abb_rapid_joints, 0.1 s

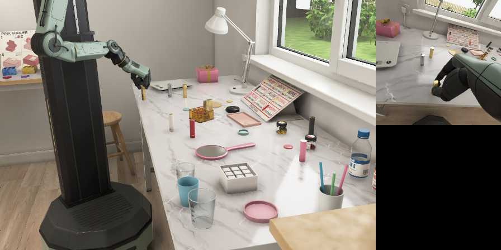R joints -109 -30 115 -29 -53 80, 36 315 88, -27 24 -93, 68 73 0, 6, tips 19 37 148, 22 71 150, 8 52 79, -14 49 71. Torso joints 779. Base. Camera 1695 -602 553, -76 55 -34, 59 80 -3
MoveAbsJ [-108.8,-29.9,115.1,-29.2,-53.4,79.8], vmax, fine, tool0;
g_MoveTo 5.6;
Set_thumb [19.4,36.8,148.0];
Set_index [22.0,70.9,150.4];
Set_middle [8.5,52.1,79.1];
Set_ring [-13.8,49.4,70.9];
Set_torso [778.8];
Set_base [0.0,0.0,0.0];

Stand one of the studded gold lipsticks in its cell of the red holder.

MoveAbsJ [-106.0,-30.7,120.7,-27.3,-56.9,76.6], vmax, fine, tool0;
g_MoveTo 0.0;
Set_thumb [21.4,54.1,142.8];
Set_index [24.8,52.0,143.4];
Set_middle [8.5,52.2,77.2];
Set_ring [-13.8,50.3,68.7];
Set_base [0.1,0.0,0.0];
